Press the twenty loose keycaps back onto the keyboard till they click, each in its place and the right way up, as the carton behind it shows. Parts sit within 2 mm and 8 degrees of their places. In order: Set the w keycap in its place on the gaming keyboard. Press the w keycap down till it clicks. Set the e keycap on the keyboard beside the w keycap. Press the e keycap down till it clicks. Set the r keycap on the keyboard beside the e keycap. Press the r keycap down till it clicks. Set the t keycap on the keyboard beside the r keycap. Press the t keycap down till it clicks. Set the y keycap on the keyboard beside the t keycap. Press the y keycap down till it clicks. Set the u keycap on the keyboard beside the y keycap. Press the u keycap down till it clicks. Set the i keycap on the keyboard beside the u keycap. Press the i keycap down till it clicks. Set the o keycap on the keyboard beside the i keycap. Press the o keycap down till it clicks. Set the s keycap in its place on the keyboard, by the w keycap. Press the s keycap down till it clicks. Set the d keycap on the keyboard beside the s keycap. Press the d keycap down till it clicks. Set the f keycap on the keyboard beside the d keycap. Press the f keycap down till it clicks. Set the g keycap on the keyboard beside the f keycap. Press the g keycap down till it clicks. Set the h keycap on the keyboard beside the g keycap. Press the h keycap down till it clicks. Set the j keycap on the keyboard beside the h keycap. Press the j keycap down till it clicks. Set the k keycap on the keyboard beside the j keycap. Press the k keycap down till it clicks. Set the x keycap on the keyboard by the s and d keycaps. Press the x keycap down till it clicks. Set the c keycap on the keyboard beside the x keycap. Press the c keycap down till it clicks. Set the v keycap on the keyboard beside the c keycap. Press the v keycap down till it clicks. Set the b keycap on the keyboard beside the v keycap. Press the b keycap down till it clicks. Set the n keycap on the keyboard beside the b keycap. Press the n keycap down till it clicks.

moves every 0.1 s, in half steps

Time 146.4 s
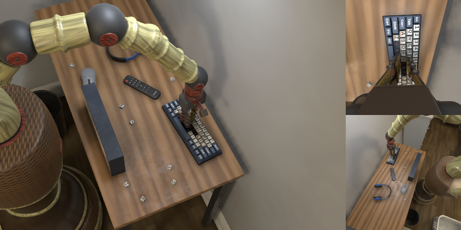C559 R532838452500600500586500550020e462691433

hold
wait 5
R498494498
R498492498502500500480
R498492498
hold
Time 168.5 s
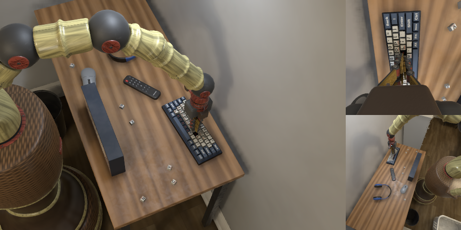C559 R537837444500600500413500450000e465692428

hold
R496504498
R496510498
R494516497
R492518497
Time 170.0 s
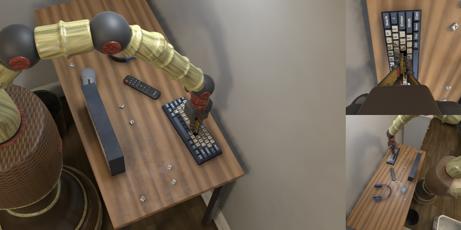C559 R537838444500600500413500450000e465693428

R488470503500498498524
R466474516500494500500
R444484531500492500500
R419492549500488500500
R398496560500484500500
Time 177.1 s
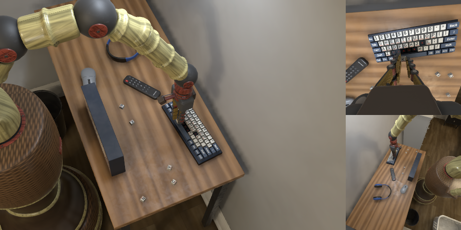C559 R524832449499600501541501409015e457682431

R594498439498484498500
R572500452500488498500
R548502468500492496500
R522508485499494496500
R507510495
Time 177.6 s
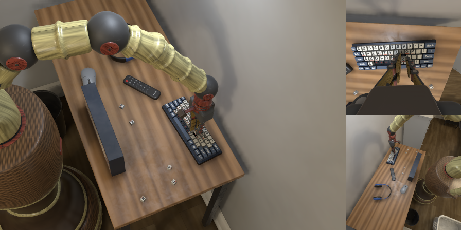C559 R539834440500600501550500413015e464690425

R498508498
hold
hold
hold
R498502500
R498508500
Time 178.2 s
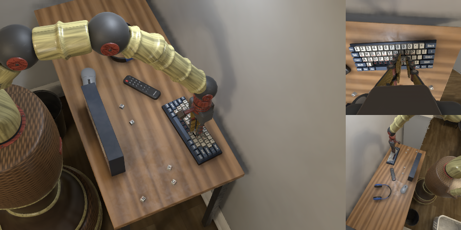C559 R539835440501600500550500413015e465691425

R498510500
R498508498
R498504498
R498502498500500500505
hold
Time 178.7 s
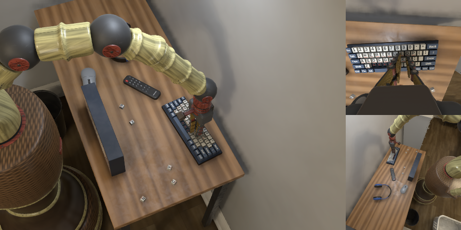C559 R539838440501600500549500413015e466693426

hold
hold
hold
hold
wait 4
R496494498
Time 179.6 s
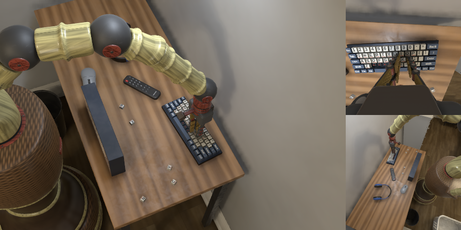C559 R539838440501600500550500413020e466693426

R496490498502500500480
hold
hold
hold
hold
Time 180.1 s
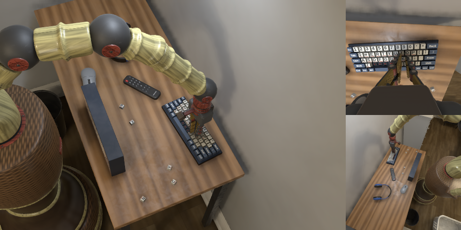C559 R539837440501600501549501413007e465693425

hold
R498498498
R498504498
R496512498
R494516497
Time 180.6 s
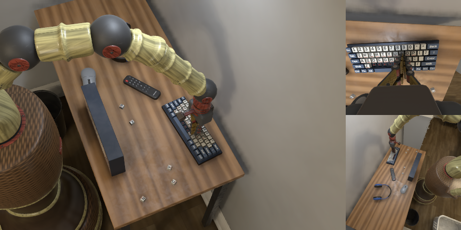C559 R539838440501600501550500413000e466694425

R492518497
R488526497
R486532496
R486532496
hold
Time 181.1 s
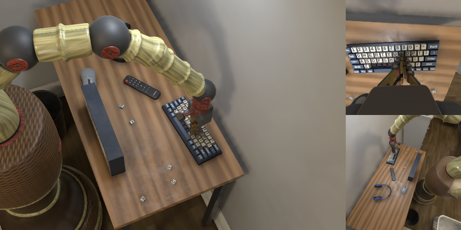C559 R539838440502600501550500413000e466695425

hold
R490518497
R494506497
R496496498
R498488498
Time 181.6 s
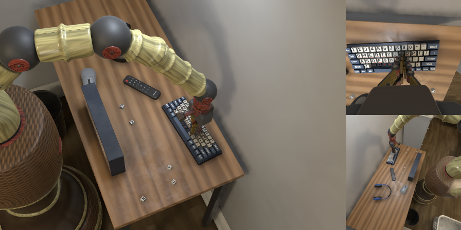C559 R539838440500600501550501413000e466694425

R496482500
R488478501500498500524
R465482504500496500500
R442488509500496500500
R413494518500492500500
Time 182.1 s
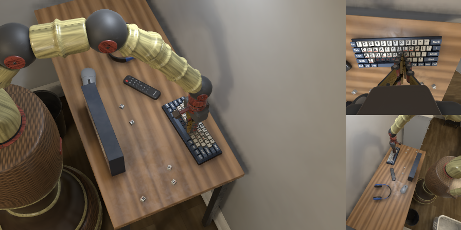C559 R533835441501600501551500414000e462688426

R390496523500490500500
R376496525500490500500
R374496525500490500500
R374498525500488502500
R376498525500488502500
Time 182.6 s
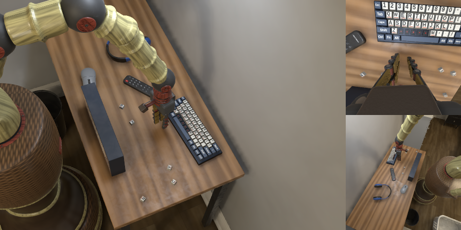C559 R501835448501600500559499420024e449676432

R378498523502490502500
R387500520502490502500
R411512515500492502500
R440524511500494502500
R469524504
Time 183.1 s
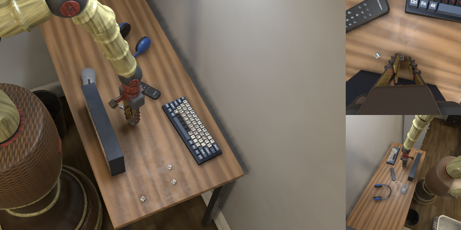C559 R476838453501600500566499425024e440672438

R490518501
R498508498
hold
hold
hold
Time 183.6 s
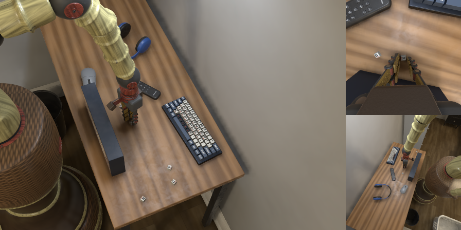C559 R475841453501600500566500425024e441674438

R498504500
R500512500
R500514498
R500508498500500500490
R496502498
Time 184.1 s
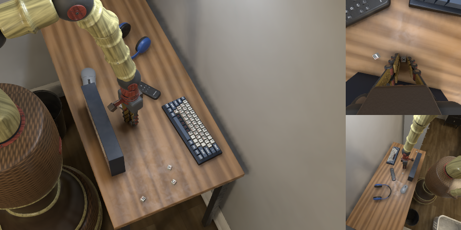C559 R475844453500600500566500425024e443676439

hold
hold
hold
hold
R500496498
R502490498
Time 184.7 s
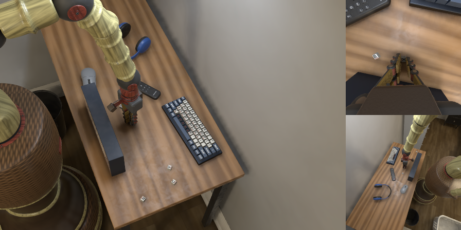C559 R475844453500600500566500425015e443676439

R506478499500494500500
R526458503500476500500
R552444506502456500500
R581452510502434500500
R599472512500416500500
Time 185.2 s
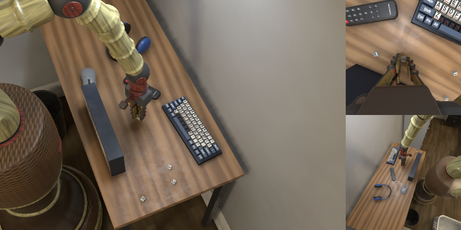C559 R485834455500600501585500448015e443671437

R611488516500406500500
R613494516500404498500
R607496513500408498500
R599496512500414498500
R578496508500430498500
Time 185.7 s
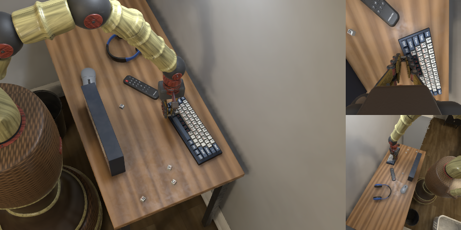C559 R514833459499600500596501528015e454681437

R554498505500452496500
R526502503500474496500
R508504501
hold
hold
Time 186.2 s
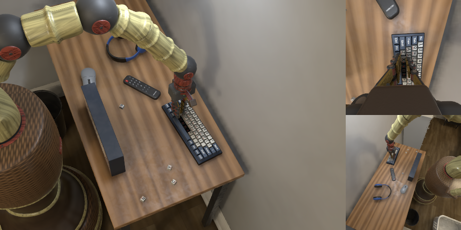C559 R522835460500600500587500549015e457685437

hold
R496502498502498500500
R496508498
R496510498500498500500
R498508498
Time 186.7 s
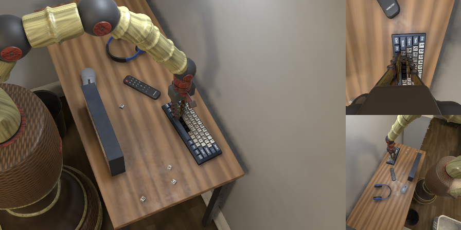C559 R521837460500600501586500551015e458687437

R498506500
R498502498500500500505
R498498498
hold
hold
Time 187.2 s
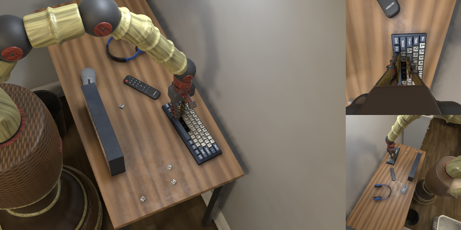C559 R521838460500600500586500551019e458687438

hold
hold
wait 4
R498494498
R498492498500500500480
R498492498
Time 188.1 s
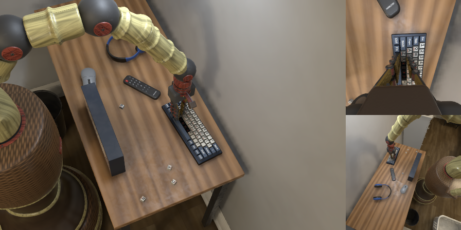C559 R521837460500600500586500551020e458687438

hold
hold
hold
hold
hold
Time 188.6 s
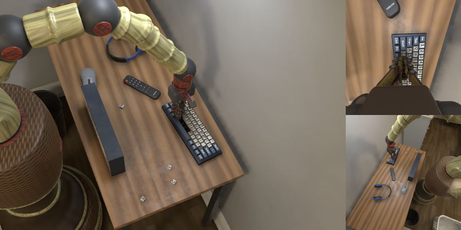C559 R521837460500600500586500551002e458687438

hold
hold
R498502498
R496510498
R494518497
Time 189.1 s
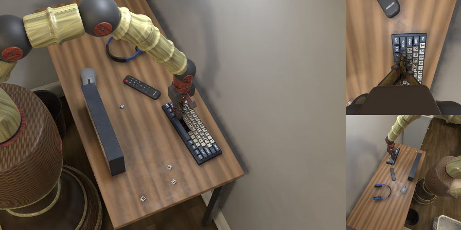C559 R521838460500600500586500551000e458688438

R492518497
R489526495
R487532494
R487532494
R487534494500500502500
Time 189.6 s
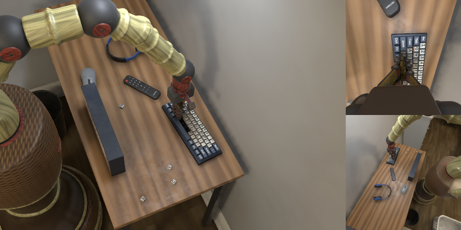C559 R521838460501600501586498551000e458689438

hold
hold
R492518497
R496506498
R498496500
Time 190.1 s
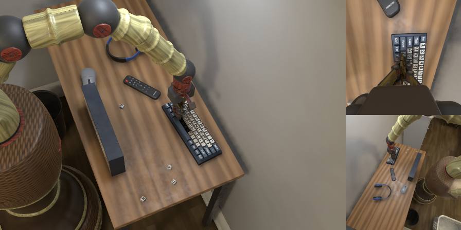C559 R521838460500600501586500551000e459689438

R498488498
R499482496
R496478487500498498524
R494482463500494500500
R494488435500490500500
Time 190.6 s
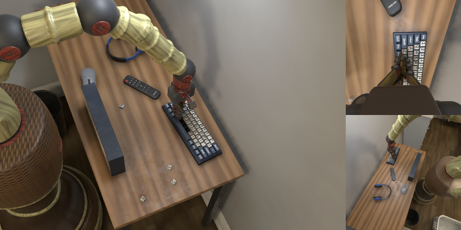C559 R521835457500600500585499552000e457685436

R494494401500484500500
R493496378500480500500
R492496368500478500500
R490498366500476500500
R488498366500476500500
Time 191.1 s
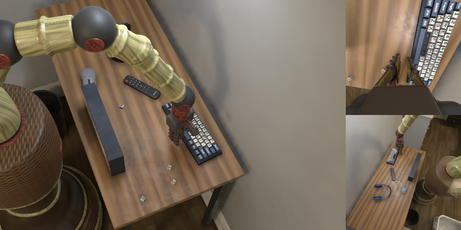C559 R520835427500600501575499567022e458681418

R488498368498478500500
R494496370498478500500
R493500376498478500500
R492512400498484500500
R494522433498490500500
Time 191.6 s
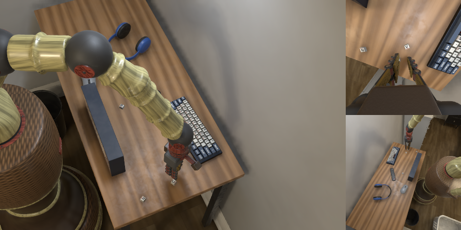C559 R518836395500600501561499579024e457681399

R496524465498494500500
R499518488
R498508500
R498500502
hold
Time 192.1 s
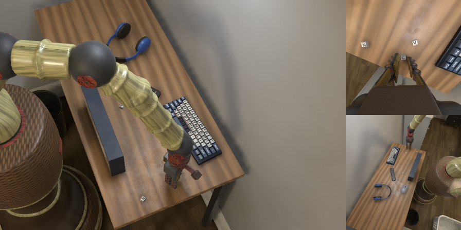C559 R518841390500600501559499581024e459685396

hold
hold
hold
R498498504
hold
R498496504
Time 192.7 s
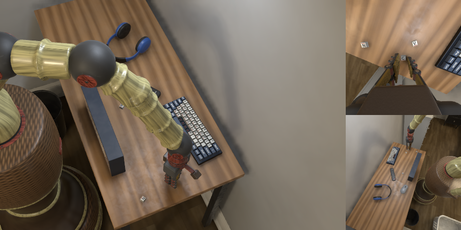C559 R518841390500600501559499581024e459685397

R500496502
hold
hold
R498504500
R496512500
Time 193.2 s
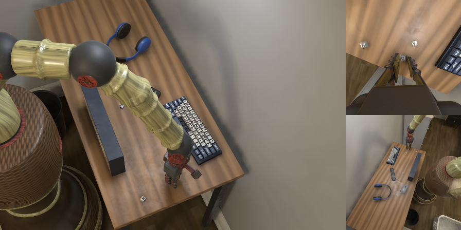C559 R518842390500600501559499581024e459685397

R496514500
R498508500500498500490
R498502500
hold
hold
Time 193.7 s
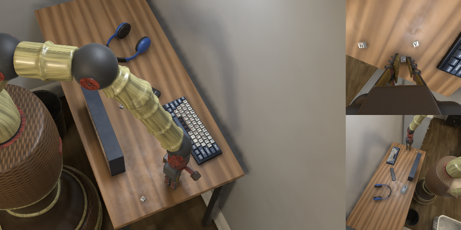C559 R518844390500600501558499582022e460687396

hold
hold
hold
R500488504500502500500
R499476508500508500500
R501458526500524500500
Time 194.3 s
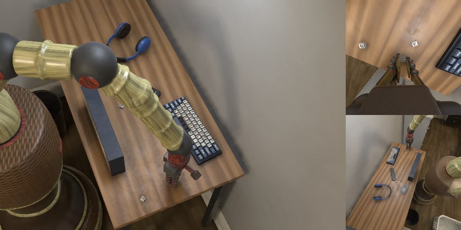C559 R518842391500600501560499580015e459686397

R502446549500542500500
R507452577500564500500
R508470596500580500500
R509488604500590500500
R509496606500592500500
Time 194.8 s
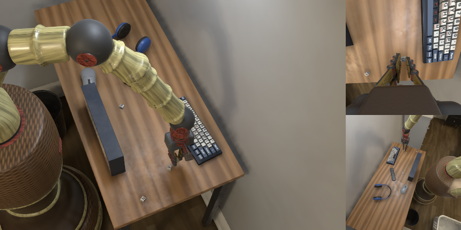C559 R520833411501600500595499533015e457680409

R507498606500594500500
R509496604502594500500
R509496604502594500500
R508496602502592500500
R508498600502590498500
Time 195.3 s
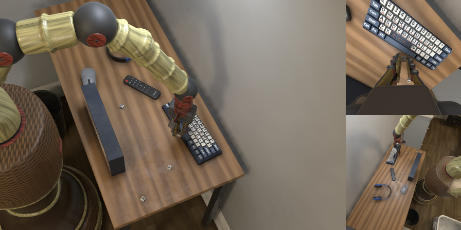C559 R522834439500600499587500451015e458682426

R509496594502584498500
R505498573502568500500
R504498549502546500500
R501502522502524500500
R499504506502510500500
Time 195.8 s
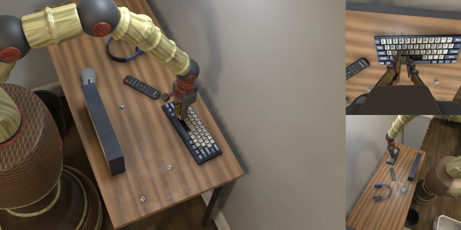C559 R524834457500600500551499414015e458685435

hold
R500496498502500498500
hold
hold
hold
hold
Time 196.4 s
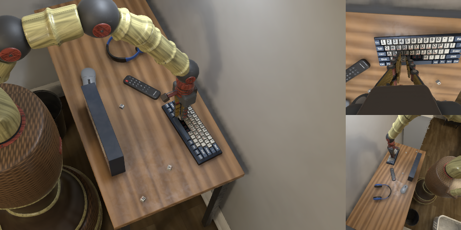C559 R524835457501600501550500413015e458686435

R499496496
hold
R497496496
hold
hold
hold
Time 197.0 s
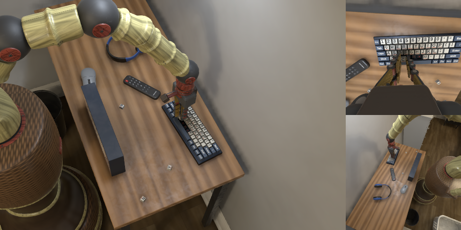C559 R524835456501600501550500413015e458686435

R498502498
R498508498
R498510498
R500508498
R498506498
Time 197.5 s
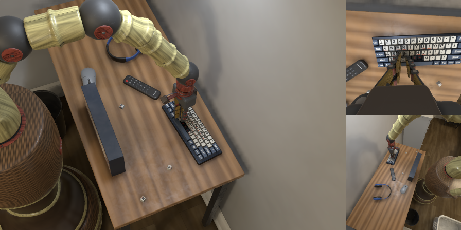C559 R524837456501600501550500413015e459687435

R498502498500500500505
hold
hold
hold
hold
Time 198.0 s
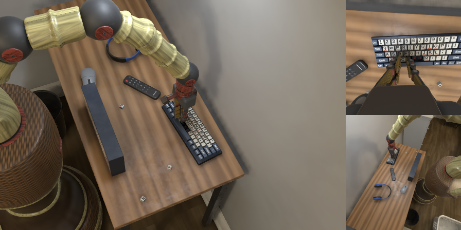C559 R524838456500600500550500413020e459688435

hold
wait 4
R498494500
R498492500500500500480
R498492498
hold
